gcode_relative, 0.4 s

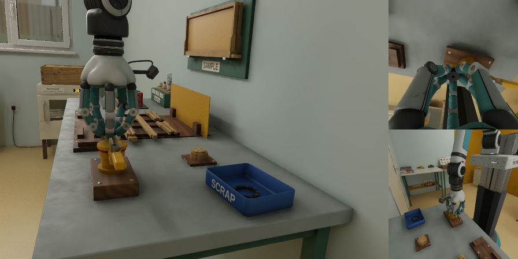R 494 146 101, 0 0 -100, -72 -70 0, 24, tips 0 -21 147, 19 -6 147, 12 17 147, -12 15 147, -19 -7 147. Base. Camera 371 -467 257, 45 86 -24, 89 -45 6

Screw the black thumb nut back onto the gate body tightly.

G91 G1 X0.2 Y-0.1 Z-0.4 A-0.1 B0.1 C38.8 S36.2
M100 (thumb) 0.0 -5.5 -0.6
M100 (index) 7.5 -3.0 -0.5
M100 (middle) 3.4 4.6 -0.7
M100 (ring) -4.6 6.0 -0.2
M100 (little) -6.6 -2.1 -0.1
